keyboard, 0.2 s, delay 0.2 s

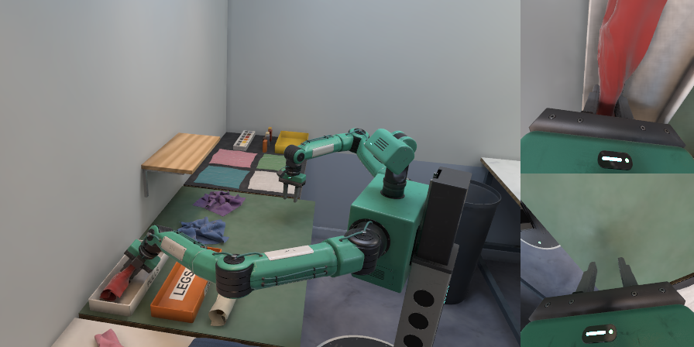R 173 838 1692, -1 100 0, -86 -1 51, 40. L -423 921 1224, -61 78 11, 77 62 -13, 27. Base. Camera 1754, 2 39 92, 100 -5 0

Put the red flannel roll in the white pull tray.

L> d1 r1 l1 x4
